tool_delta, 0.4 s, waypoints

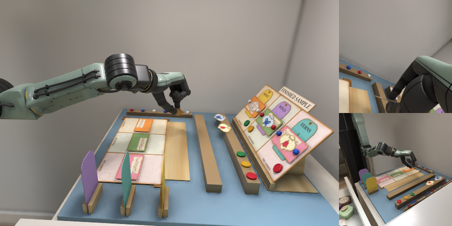R 34 255 704, 42 86 29, 50 -49 72, 1, tips 20 36 147, 23 60 148, 8 52 87, -13 49 77. Camera 378, 1 37 93, 100 -4 0

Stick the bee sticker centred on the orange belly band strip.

R593504494501489471499t500505499i500497500m500500494r500500495
